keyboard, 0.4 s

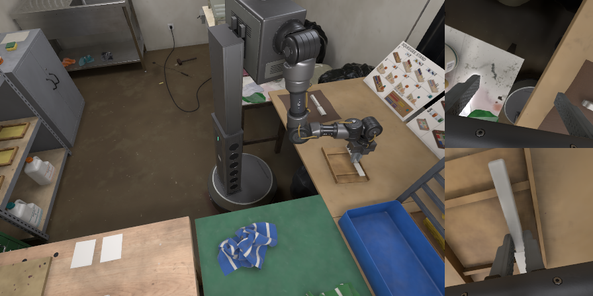R 630 987 712, 1 99 -13, 100 0 7, 15. L 524 922 1436, 0 100 0, 37 0 -93, 110. Base. Camera 1864, -3 77 63, 100 4 0

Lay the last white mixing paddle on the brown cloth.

R> a5 r18 w47 q1 x15
